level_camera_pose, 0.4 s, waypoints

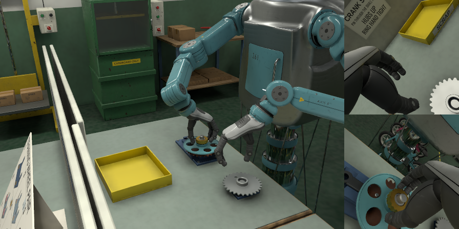R 88 548 1044, -1 100 0, 95 1 30, 50, tips 15 15 124, 21 79 125, 4 79 125. L 163 482 791, 0 100 0, 99 0 13, 52, tips 15 -13 124, 21 -80 126, 4 -81 125. Base. Camera 624, -1 39 92, 100 3 0
R522637511499600500595501530050t500500500i500500500m500500500 L541620448500600500599500513052t500500500i500500500m500500500 B500500500

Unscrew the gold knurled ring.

R522637511500600500582500443052t500499500i500501500m500501500 L541620448500600500599500513053i500499500
